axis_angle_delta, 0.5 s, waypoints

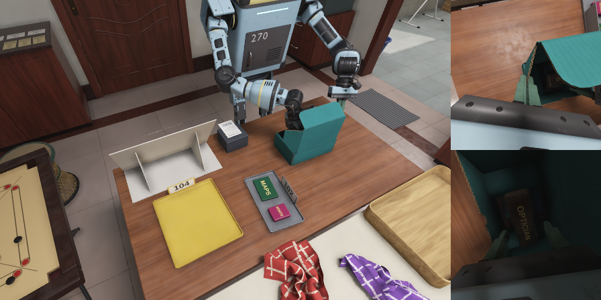R 555 -79 91, 14 21 -97, 99 -5 13, 72. L 591 97 194, 39 -19 -90, -42 -91 1, 2. Base. Camera 1210 -723 916, -63 26 -73, 40 92 -2

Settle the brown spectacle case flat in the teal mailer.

right position: 0.5 0.8 -4.4; rotation: 0.97 -0.08 -0.24 5.2
left position: 0.0 0.0 0.0; rotation: 0.36 0.70 -0.62 0.1; gripper: 0.0
